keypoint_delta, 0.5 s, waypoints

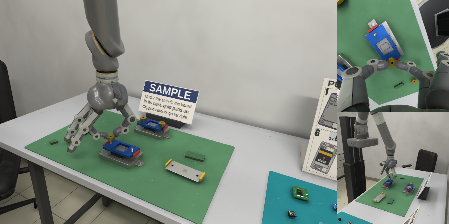R -158 366 617, 0 100 0, -87 0 -50, 16, tips 0 -22 158, 30 115 164, 0 17 160, -30 115 164. Camera 1254, 2 41 91, 100 -6 0

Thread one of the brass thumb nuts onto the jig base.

R499510500488501492514501507t500507496i500500500m500489494r500500500
